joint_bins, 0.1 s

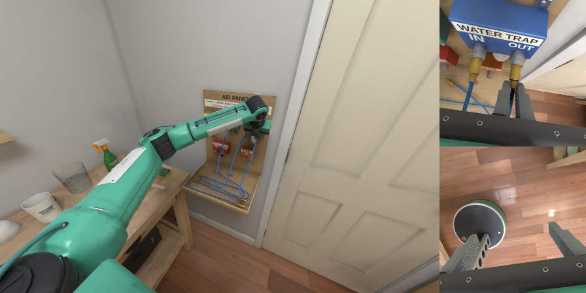R joints 6 137 -17 129 126 -58 18, 371 -444 305, 0 0 -100, 0 -100 0, 110. L joints 87 27 -72 80 58 -84 50, 792 145 330, 56 -1 -83, 0 -100 1, 9. Torso joints 715. Base. Head 26 32. Camera 137 37 668, 77 37 -53, 43 -90 0

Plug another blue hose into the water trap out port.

128 128 128 128 128 128 128 255 128 128 128 128 128 128 128 46 128 128 128 128 128 128
